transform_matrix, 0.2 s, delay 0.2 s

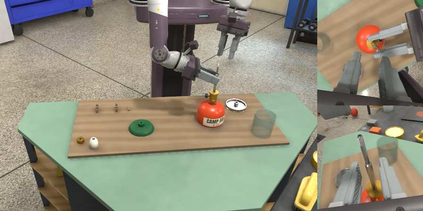R 479 47 208, 18 91 -38, 98 -20 0, 30. L 478 74 300, 14 -16 -98, -65 -76 3, 30. Base. Camera 1385 -281 711, -82 11 -56, 12 99 3
right matrix: 0.074 0.981 0.181 0.479 0.369 -0.195 0.909 0.047 0.926 -0.001 -0.376 0.208; gripper: 0.030
left matrix: 0.746 -0.652 0.139 0.478 -0.632 -0.758 -0.161 0.074 0.210 0.032 -0.977 0.300; gripper: 0.030
base: 0.000 0.000 0.000

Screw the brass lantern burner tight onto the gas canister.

right matrix: 0.120 0.970 0.213 0.481 0.405 -0.244 0.881 -0.029 0.906 -0.020 -0.422 0.216
left matrix: 0.846 -0.533 0.007 0.481 -0.533 -0.846 -0.002 0.056 0.007 -0.002 -1.000 0.256
